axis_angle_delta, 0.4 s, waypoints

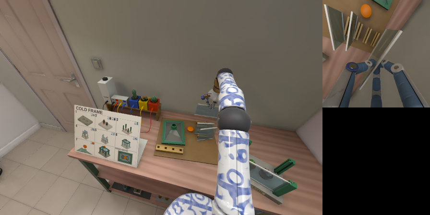R 715 6 209, 20 2 -98, 98 5 20, 0, tips 0 -10 146, 5 4 146, -5 4 146. Base. Camera 23 173 722, 74 19 -64, 25 -97 0

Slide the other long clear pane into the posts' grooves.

position: -4.5 -6.0 4.1; rotation: 0.00 0.30 -0.95 6.2; gripper: 3.6; thumb: 0.0 2.8 -1.9; index: -3.1 -1.9 -3.1; middle: 3.1 -1.9 -3.1
base: 0.0 0.0 0.0
